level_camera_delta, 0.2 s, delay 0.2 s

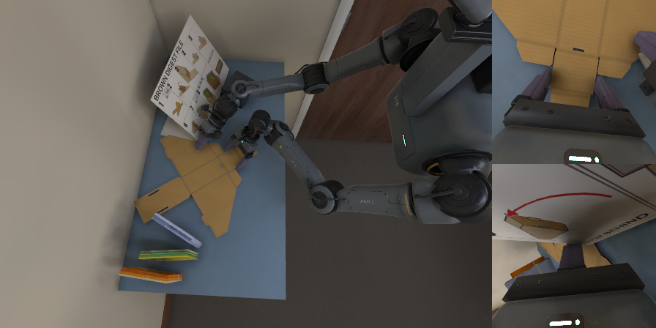R -172 986 479, -58 66 -48, 48 75 45, 0. L -25 991 434, -45 84 -29, -55 0 84, 83. Base. Camera 1828, 2 93 38, 100 -2 0

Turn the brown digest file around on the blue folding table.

R491503517501503500500 L494507475496499500490 B500500500
